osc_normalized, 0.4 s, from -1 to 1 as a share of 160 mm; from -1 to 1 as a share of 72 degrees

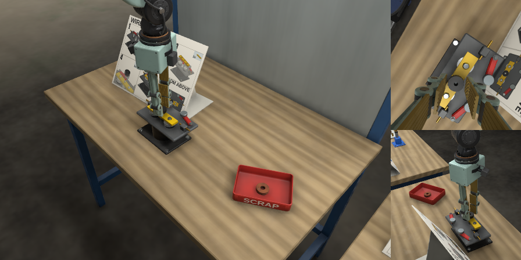R 860 -145 137, 0 0 -100, 91 42 0, 40. Camera 350 -854 802, 51 54 -67, 73 -69 0

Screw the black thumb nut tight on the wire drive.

[0.004, -0.004, 0.000, 0.000, 0.000, 0.486, 0.55]
